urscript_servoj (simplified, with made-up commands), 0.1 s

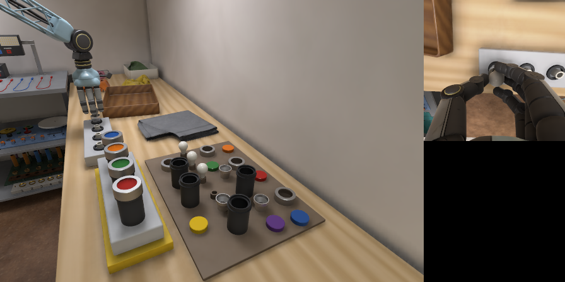R joints -35 62 -49 88 -125 -55 -63, 812 73 912, 1 1 -100, -84 -54 -1, 28, tips 0 -22 176, 30 8 175, 0 30 179, -30 8 175. Torso joints 584. Camera -123 -554 1279, 88 9 -46, 11 -99 2
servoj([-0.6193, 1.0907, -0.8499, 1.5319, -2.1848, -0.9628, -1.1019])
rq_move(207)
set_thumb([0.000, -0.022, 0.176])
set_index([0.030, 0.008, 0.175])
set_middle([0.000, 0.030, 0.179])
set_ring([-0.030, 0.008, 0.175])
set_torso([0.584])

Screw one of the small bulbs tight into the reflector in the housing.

servoj([-0.6557, 1.1284, -0.9207, 1.5391, -2.1213, -1.0051, -0.7270])
rq_move(232)
set_thumb([0.000, -0.004, 0.169])
set_index([0.030, 0.009, 0.175])
set_middle([0.000, 0.015, 0.175])
set_ring([-0.030, 0.009, 0.175])
